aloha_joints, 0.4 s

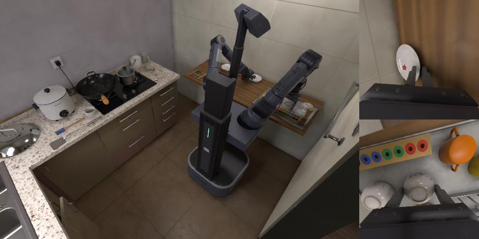R joints -4 32 -14 110 -21 39 19, 430 -261 779, 0 -1 -100, 17 99 -1, 80. L joints 17 52 27 107 47 -30 9, 589 126 761, 66 -15 -73, -72 17 -68, 14. Torso joints 421. Base. Camera -914 -439 1782, 49 50 -72, 69 -73 -3
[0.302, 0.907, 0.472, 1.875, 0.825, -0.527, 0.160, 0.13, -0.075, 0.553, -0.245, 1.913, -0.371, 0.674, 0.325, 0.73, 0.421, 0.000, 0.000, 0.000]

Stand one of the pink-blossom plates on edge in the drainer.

[0.306, 0.914, 0.474, 1.871, 0.815, -0.528, 0.165, 0.00, -0.068, 0.551, -0.240, 1.916, -0.364, 0.669, 0.318, 0.67, 0.421, 0.000, 0.000, 0.000]
